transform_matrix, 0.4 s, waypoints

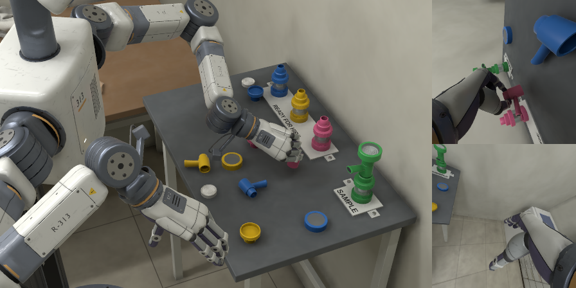R 400 -330 319, 0 0 -100, 100 0 0, 96, tips 15 -12 123, 21 106 124, 4 106 125, -13 107 122, -28 104 102. L 575 213 71, 60 57 -57, -69 73 0, 9, tips 15 -30 124, 16 -62 125, 6 -45 63, -10 -42 56, -22 -42 51. Base. Camera 561 -1046 1186, -11 74 -66, 99 14 -1
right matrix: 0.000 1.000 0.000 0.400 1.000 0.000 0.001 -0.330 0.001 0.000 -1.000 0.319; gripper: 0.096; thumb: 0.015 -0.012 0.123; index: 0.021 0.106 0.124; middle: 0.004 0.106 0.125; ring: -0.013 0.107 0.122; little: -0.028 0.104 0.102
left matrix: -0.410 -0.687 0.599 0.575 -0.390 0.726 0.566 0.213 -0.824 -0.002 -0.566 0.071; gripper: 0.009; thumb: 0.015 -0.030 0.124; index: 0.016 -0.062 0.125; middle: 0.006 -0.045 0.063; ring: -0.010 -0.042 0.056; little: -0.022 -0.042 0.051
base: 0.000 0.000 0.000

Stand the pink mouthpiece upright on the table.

right matrix: 0.000 1.000 0.000 0.400 1.000 0.000 0.000 -0.329 0.000 0.000 -1.000 0.320
left matrix: -0.260 -0.761 0.595 0.569 -0.296 0.649 0.701 0.229 -0.919 0.006 -0.394 0.054; gripper: 0.000; thumb: 0.016 -0.040 0.121; index: 0.017 -0.052 0.122; ring: -0.010 -0.041 0.057
